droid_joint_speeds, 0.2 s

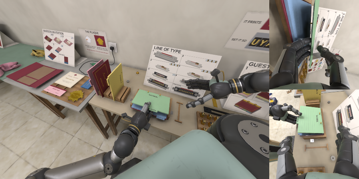R joints 84 142 -77 136 -47 43 153, 283 -421 175, 58 54 -61, 68 -73 0, 126, tips 0 -75 145, 23 74 147, 0 74 147, -23 74 147. L joints 35 14 -96 126 37 -45 -160, 354 -235 87, 54 -82 -17, 14 -12 98, 17, tips 0 18 145, 23 -16 146, 0 -17 147, -23 -17 147. Torso joints 606. Base. Head -26 46. Camera 123 -38 533, 62 -30 -72, -44 -90 0

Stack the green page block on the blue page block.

[0.00, 0.00, 0.00, 0.00, 0.00, 0.00, 0.00, 0.00, 0.000, 0.000, 0.000, 0.000, 0.000, 0.000, 0.000, 0.000, 0.000, 0.000, 0.000, 0.000, 0.02, -0.01, 0.02, 0.02, -0.05, -0.11, 0.02, 0.88, 0.000, 0.000, 0.000, 0.000, 0.000, 0.000, 0.000, 0.000, 0.000, 0.000, 0.005, 0.001, 0.000, 0.000, 0.000, 0.00, 0.00, 0.00]
